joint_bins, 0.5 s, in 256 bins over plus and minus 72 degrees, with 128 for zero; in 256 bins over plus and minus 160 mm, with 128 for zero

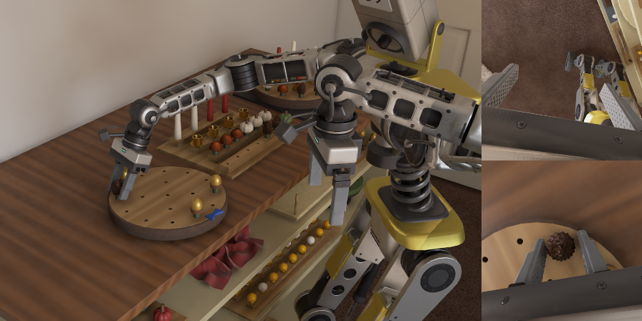R joints 72 31 -82 58 -99 55 -5, 640 -203 58, 36 22 -90, 51 -86 -1, 42. L joints 7 115 19 119 125 -99 35, 296 341 356, 0 0 -100, 0 -100 0, 110. Torso joints 422. Base. Camera 608 1184 914, -17 -86 -49, -98 18 3

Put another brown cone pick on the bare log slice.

139 144 125 155 131 138 136 111 128 128 128 128 128 128 128 255 128 128 128 128
